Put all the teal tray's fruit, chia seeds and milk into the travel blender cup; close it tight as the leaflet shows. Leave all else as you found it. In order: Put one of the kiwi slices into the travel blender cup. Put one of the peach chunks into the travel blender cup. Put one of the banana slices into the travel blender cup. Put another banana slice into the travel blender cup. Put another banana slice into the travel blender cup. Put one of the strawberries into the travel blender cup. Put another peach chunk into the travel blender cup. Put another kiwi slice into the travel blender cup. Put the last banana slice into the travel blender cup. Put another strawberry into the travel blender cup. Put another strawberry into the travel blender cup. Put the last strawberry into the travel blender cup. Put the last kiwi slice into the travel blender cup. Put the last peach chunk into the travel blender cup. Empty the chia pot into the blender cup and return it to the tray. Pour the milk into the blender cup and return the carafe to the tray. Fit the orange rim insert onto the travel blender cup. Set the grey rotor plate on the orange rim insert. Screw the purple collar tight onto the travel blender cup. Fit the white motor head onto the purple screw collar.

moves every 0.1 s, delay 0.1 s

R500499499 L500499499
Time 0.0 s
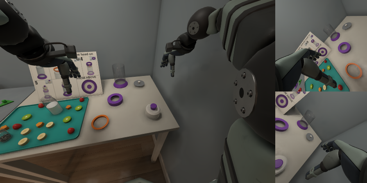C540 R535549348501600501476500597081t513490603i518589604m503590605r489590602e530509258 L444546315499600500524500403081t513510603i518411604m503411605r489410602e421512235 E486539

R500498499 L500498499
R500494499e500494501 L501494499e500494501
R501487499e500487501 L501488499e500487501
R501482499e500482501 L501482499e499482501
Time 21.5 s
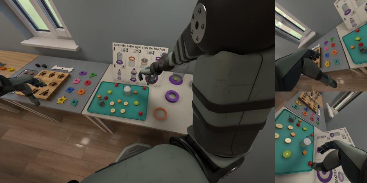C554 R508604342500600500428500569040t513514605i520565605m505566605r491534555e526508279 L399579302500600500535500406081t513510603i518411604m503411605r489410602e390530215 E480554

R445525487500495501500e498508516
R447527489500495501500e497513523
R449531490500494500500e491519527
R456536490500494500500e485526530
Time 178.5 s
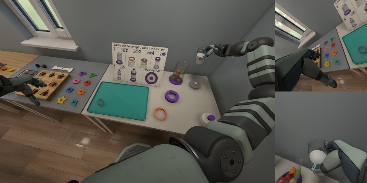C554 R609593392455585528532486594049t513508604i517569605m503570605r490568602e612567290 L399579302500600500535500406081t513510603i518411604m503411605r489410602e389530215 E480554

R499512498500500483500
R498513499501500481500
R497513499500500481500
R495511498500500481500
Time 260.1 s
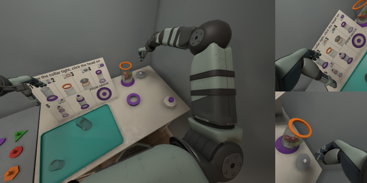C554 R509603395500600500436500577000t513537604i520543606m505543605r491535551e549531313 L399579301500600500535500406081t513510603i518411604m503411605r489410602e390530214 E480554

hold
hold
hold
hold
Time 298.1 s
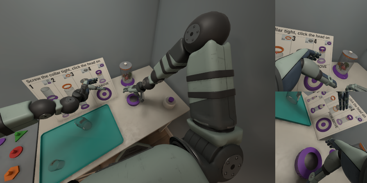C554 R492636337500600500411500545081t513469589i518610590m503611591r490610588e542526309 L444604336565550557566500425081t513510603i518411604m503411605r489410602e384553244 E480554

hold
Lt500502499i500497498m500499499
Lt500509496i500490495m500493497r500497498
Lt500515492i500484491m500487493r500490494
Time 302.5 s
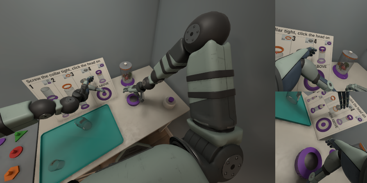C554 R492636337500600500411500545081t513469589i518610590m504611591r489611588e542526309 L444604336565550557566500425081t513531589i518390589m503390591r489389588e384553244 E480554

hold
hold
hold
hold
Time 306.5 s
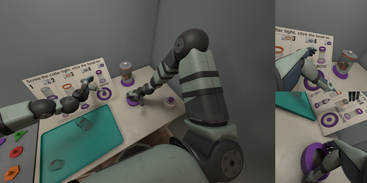C554 R493649337499600500410499544081t513485601i518593602m503593604r489591602e540537316 L444604336565550557566500425081t513531589i518390589m503390591r489389588e384553244 E480554

hold
hold
R500490500500499499500t497518504r501496501
R500478501500498499500
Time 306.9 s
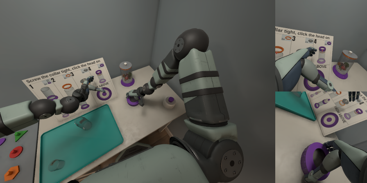C554 R493649337499600500410499544081t513485601i518593602m503593604r489591602e540537316 L444604336565550557566500425081t513531589i518390589m503390591r489389588e384553244 E480554

R499465503500497500500
R498455507500497500500
R497452512500497500500
R495452516500496500500
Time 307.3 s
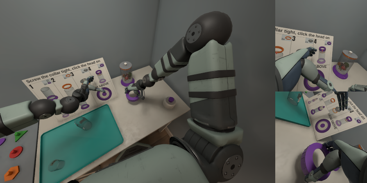C554 R492632340500600500408500540081t512485601i518593602m503593604r490591602e543526309 L445603336565550557566500425081t513531589i518390589m503390591r489389588e384553244 E480554

R494453520500496500500
R494454523500496500500
R493456526500497500500
R492458528500497500500 L502500499
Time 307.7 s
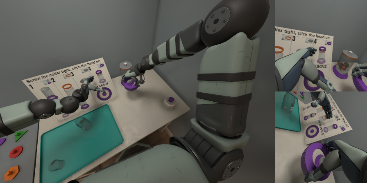C554 R489612349500600500406500535081t512485601i518593602m503593604r489591602e546518301 L444604336565550557566500425081t513531589i518390589m503390591r489389588e384553244 E480554

R492462531500496500500 L510504501501498499500
R490466535500496500500t499518503i498486504m501491501 L520509504502495498500
R489476540500496500500 L531513507503492498500
R488486545501495500500 L538517508504491498500i500500501
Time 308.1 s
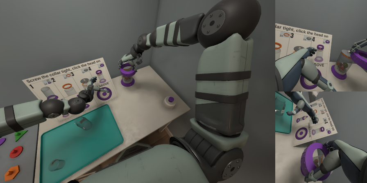C554 R484596364500600500404500529081t513485601i518593602m503593604r489591602e546519303 L450606338562548562570500429081t513531589i518390589m503389591r489389588e387553250 E480554

R488498546501496500500m501489502r501495501 L543520509504490497500
R488508543501497500500 L546521510504489496500
R492514532501497501500 L545520512505488496500
R495514519501497501500 L541521514505488497500
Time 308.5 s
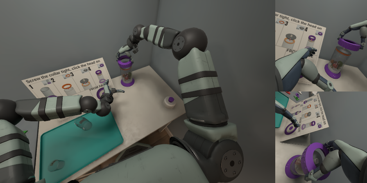C555 R479597383501600500403501523081t513486602i518594602m503594604r489592602e538536315 L469615342554541574580501440081t513531589i518389590m503389591r489389588e402563271 E480554

R498507507 L535523520506487497500
Rt497515503m502488502 L527524527506486496500
L512523534506487496500
L499522539506488496500
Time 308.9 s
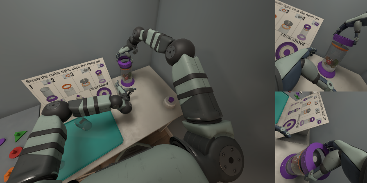C555 R478600386500600500402500521081t513486602i518594602m503594604r489592601e536545319 L482625354540531586591501457081t513531589i518390590m503389591r489389588e423586283 E480554

L489515538504492498500
L484509532
L484504522
L487501514
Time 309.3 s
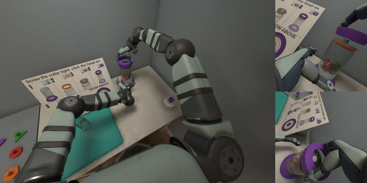C555 R478600386500600500402500521081t513485601i518594602m504593604r490591602e536545319 L477631370532526591594501466081t513531589i518390590m503389591r489389588e436583287 E480554

L493500506
R500499498 L498499501
hold
hold
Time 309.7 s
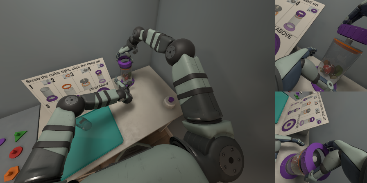C555 R478600386500600500402500522081t513485601i518594602m504593604r490591602e536545319 L475632373532526591594500466081t513531589i518390590m503389591r489389588e436582288 E480554

hold
hold
hold
R499499496 L498499498
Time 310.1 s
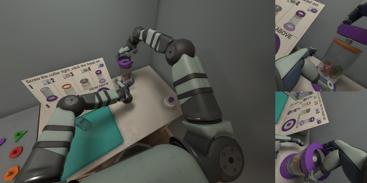C555 R478600386500600500402500522081t513485601i518594602m504593604r490591602e536545319 L475632373532526591594500466081t513531589i518390590m503389591r489389588e436582288 E480554

hold
L499499498
hold
hold
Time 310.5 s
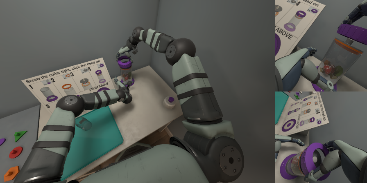C555 R478600386500600500402500522081t513485601i518594602m504593604r490591602e536544319 L475632373532526591594500466081t513531589i518390590m503389591r489389588e436582288 E480554

hold
hold
hold
hold
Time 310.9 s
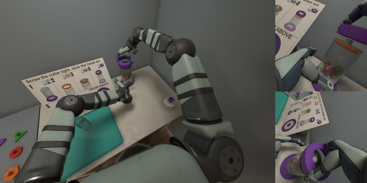C555 R478600386500600500402500521081t513485601i518594602m504593604r490591602e536544319 L475632372532526591594500466081t513531589i518390590m503389591r489389588e436582287 E480554

hold
hold
Rt497515503i498487504m501489502r502495502
hold
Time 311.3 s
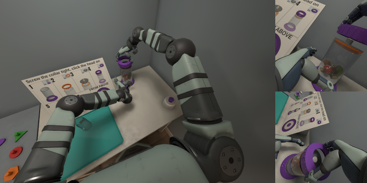C555 R478600386500600500402500522081t513485601i518594602m504593604r490591602e536544319 L475632372532526591594500466081t513531589i518390590m503389591r489389588e436582287 E480554

hold
Rr501493502
hold
hold
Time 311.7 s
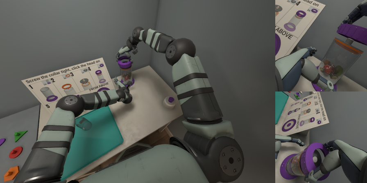C555 R478600386500600500402500522081t513485601i517594602m504593604r490591602e536544319 L475632372532526591594500466081t513531589i518390590m503389591r489389588e436582287 E480554

hold
hold
hold
hold
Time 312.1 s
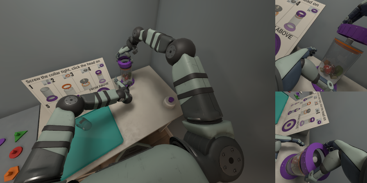C555 R478600386500600500402500522081t513485601i517593602m504593604r490591602e536544319 L475632372532526591594500466081t513531589i518390590m503389591r489389588e436582287 E480554

hold
hold
hold
hold
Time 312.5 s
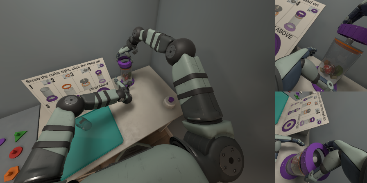C555 R478600386500600500402500522081t513485601i517593602m504593604r490591602e536544319 L475632372532526591594500466081t513531589i518390590m503389591r489389588e436582287 E480554

hold
hold
hold
hold
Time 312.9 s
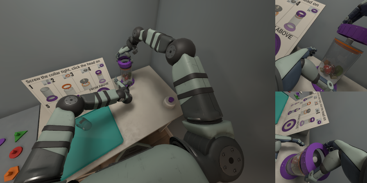C555 R478600386500600500402500522081t513485601i517593602m504593604r490591602e536544319 L475632372532526591594500466081t513531589i518390590m503389591r489389588e436582287 E480554

hold
hold
hold
hold
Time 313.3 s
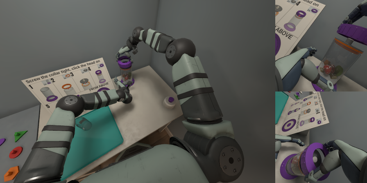C555 R478600386500600500402500522081t513485601i517593602m504593604r490591602e536544319 L475632372532526591594500466081t513531589i518390590m503389591r489389588e436582287 E480554

hold
hold
hold
hold
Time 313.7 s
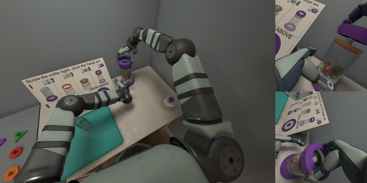C555 R478600386500600500402500522081t513485601i517593602m504593604r490591602e536544319 L475632372532526591594500466081t513531589i518390590m503389591r489389588e436582287 E480554

Rt499515503
hold
hold
hold
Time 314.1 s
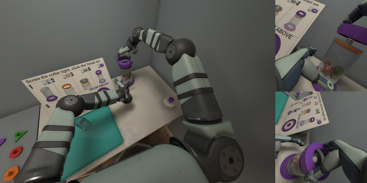C555 R478600386500600500402500522081t514485601i517593602m504593604r490591602e536544319 L475632372532526591594500466081t513531589i518390590m503389591r489389588e436582287 E480554

hold
hold
Rt497515503
hold
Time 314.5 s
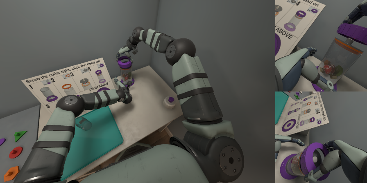C555 R478600386500600500402500522081t514485601i517593602m504593604r490591602e536544319 L475632372532526591594500466081t513531589i518390590m503389591r489389588e436582287 E480554

hold
hold
hold
hold
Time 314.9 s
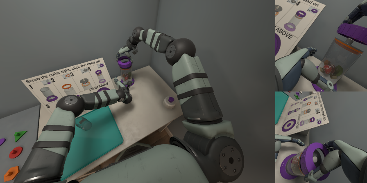C555 R478600386500600500402500522081t514485601i517593602m504593604r490591602e536544319 L475632372532526591594500466081t513531589i518390590m503389591r489389588e436582287 E480554

Rt496515503
hold
hold
hold
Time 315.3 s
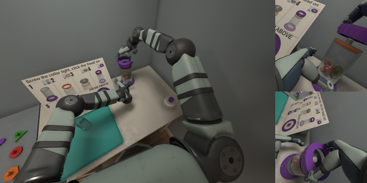C555 R478600386500600500402500522081t513485601i517593602m504593604r490591602e536544319 L475632372532526591594500466081t513531589i518390590m503389591r489389588e436582287 E480554

hold
hold
hold
hold
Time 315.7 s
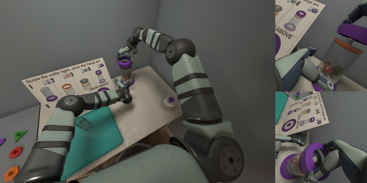C555 R478600386500600500402500522081t513485601i517593602m504593604r490591602e536544319 L475632372532526591594500466081t513531589i518390590m503389591r489389588e436582287 E480554

hold
hold
hold
hold
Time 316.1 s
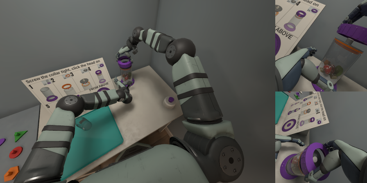C555 R478600386500600500402500522081t513485601i517593602m504593604r490591602e536544319 L475632372532526591594500466081t513531589i518390590m503389591r489389588e436582287 E480554

hold
hold
L498499502t500498502i500505503m500502502r500503502
Rt496515503i499488504 L497499507501499499500t500496504i500507505m500505504r500506504
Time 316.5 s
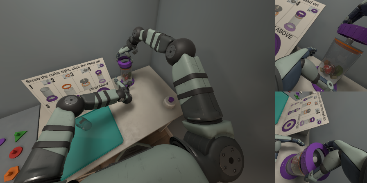C555 R478600386500600500402500522081t513485601i517593602m504593604r490591602e536544319 L475632373532526591594500466081t513531589i518390590m503390591r489389588e436582288 E480554

L498499511t500496504i500507505m500505504
L500499513t500497504i500505504m500505504r500505504
L501498514t500498502m500505504r500504503
L503499514
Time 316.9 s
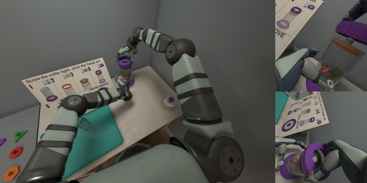C555 R478600386500600500402500522081t512485601i518594602m504593604r490591602e536545319 L474632378532525591594500467081t513527594i518397596m503395596r489395593e439582288 E480554

L504499512t500498502i500501501
L504499510t500495503i500502502m500503502r500502502
L502499507t500496502i500506503m500505503r500504503
L501499503t500496502i500505503m500505503r500504503
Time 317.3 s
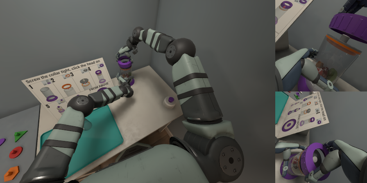C555 R478600386500600500402500522081t512485601i518594602m504593604r490591602e536544319 L476632384532526591594500467081t513523596i518399597m503399599r489398595e444583288 E480554

L500499501t500497502i500504502r500504503
Rt498515503 L500499499t500497502
Lt500497502
Li500501501r500503502
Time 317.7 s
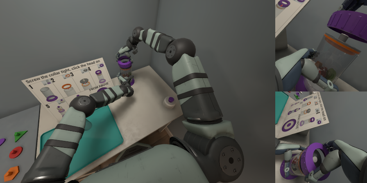C555 R478600386500600500402500522081t512485601i518594602m504593604r490591602e536544319 L476632385532526591594500467081t513519599i518404600m503403601r490403598e446584288 E480554

Lt500493502i500505502m500503501r500506503
Lt500499500i500502501m500503502r500504502
Lt500497502i500504503m500506504r500505502
Lt500496503i500506503m500508503r500507501
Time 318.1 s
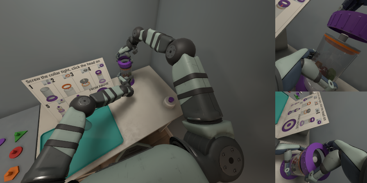C555 R478600386500600500402500521081t512485601i518594602m504593604r490591602e536544319 L476632385532526591594500467081t513515600i517407601m503406603r490407601e446584288 E480554

Lt500492504i500509504m500510502r500510501
Lt500490503i500511502m500510500r500507501
Lt500499500i500498499m500501500r500503501
Lt500491503i500501501m500502501
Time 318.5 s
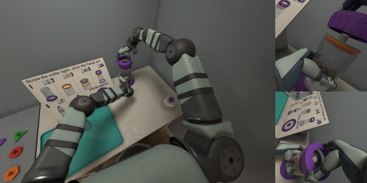C555 R478600386500600500402500522081t512485601i518594602m504593604r490591602e536544319 L476632385532526591595500467081t513512602i517413604m503414605r490415602e446584288 E480554

Lt500483504i500504502m500504501r500503501
Rt499514503i498488504m500489502r500494501 Lt500476504i500511503m500507501
Li500513503m500508501
Lt501479503
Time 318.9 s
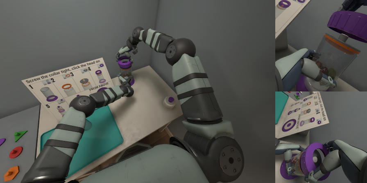C554 R478600386500600500402500522081t513485601i518594602m503593605r489590602e536544319 L476632385532526591594500467081t512510603i517411604m503413605r490414602e446584288 E480554

Li500510502
hold
hold
hold
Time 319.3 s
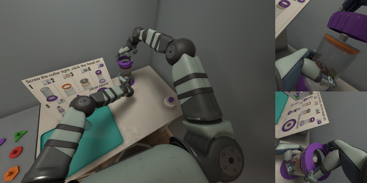C555 R478600386500600500402500522081t514485601i517594602m503593605r489590602e536545319 L476632385532526591594500467081t513510603i518412604m503413605r490414602e446584288 E480554

hold
Rt496515503m502489501r502494502
hold
hold
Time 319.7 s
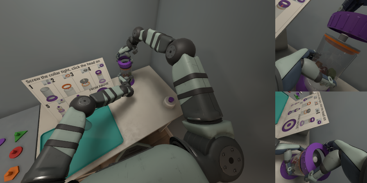C555 R478600386500600500402500522081t513485601i517594602m503593605r489590602e536545319 L476632385532526591594500467081t513510603i518412604m503413605r490414602e446584288 E480554

hold
hold
hold
hold
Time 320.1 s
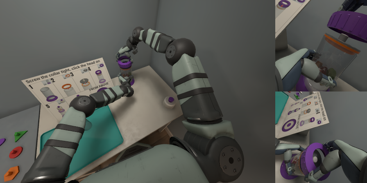C555 R478600386500600500402500522081t513485601i517594602m504593605r490591602e536545319 L476632385532526591594500467081t513510603i518412604m503413605r490414602e446584288 E480554

hold
hold
hold
hold
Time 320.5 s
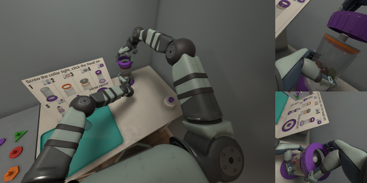C555 R478600386500600500402500521081t513485601i517594602m504593605r490591602e536545319 L476632385532526591594500467081t513510603i518412604m503413605r490414602e446584288 E480554

hold
hold
hold
hold
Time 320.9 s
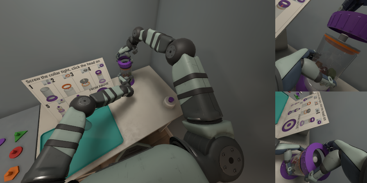C555 R478600386500600500402500522081t513485601i517594602m504593605r490591602e536545319 L476632385532526591594500467081t513510603i518412604m503413605r490414602e446584288 E480554

hold
hold
hold
hold
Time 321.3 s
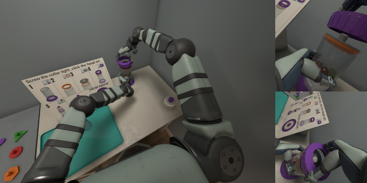C555 R478600386500600500402500522081t513485601i517594602m504593605r490591602e536545319 L476632385532526591594500467081t513510603i518412604m503413605r490414602e446584288 E480554

hold
hold
hold
R499499498499501499500
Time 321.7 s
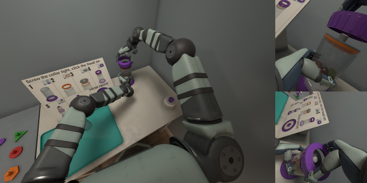C555 R478600386500600500402500522081t513485601i517594602m504593605r490591602e536545319 L476632385532526591594500467081t513510603i518412604m503413605r490414602e446584288 E480554

R498500498498503499500
R497502498497504499500
R498502499497505498500
R498502499497505498500
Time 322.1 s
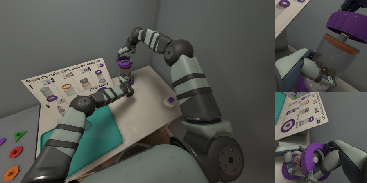C555 R477601386501600497403502526081t513485601i517594602m504593605r490591602e535546319 L476632385532526591594500467081t513510603i518412604m503413605r490414602e446584288 E480554

R498502499497505498500
R498502499497505498500
R498502499497505498500
R498502499498504498500
